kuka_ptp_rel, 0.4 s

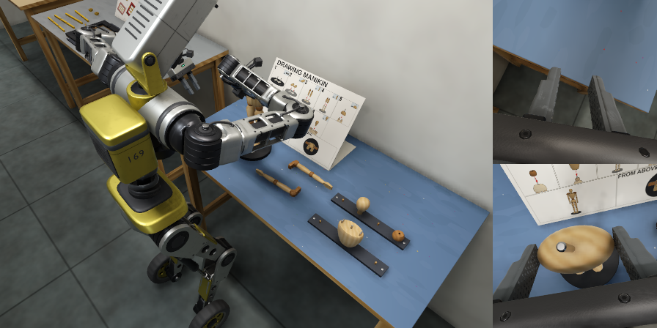R joints 78 9 -81 106 -134 99 85, 451 41 242, 55 3 -83, 7 -100 0, 78. L joints 47 87 -65 102 -60 58 -76, 383 352 155, 16 -56 -82, -97 -26 -1, 31. Torso joints 416. Base. Camera -257 -738 979, 45 53 -72, 75 -66 -1

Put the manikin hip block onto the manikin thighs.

R: PTP_REL {A1 -0.04, A2 -0.33, A3 0.03, A4 -0.25, A5 -0.11, A6 0.77, A7 1.06}
R: GRIP(101.3)
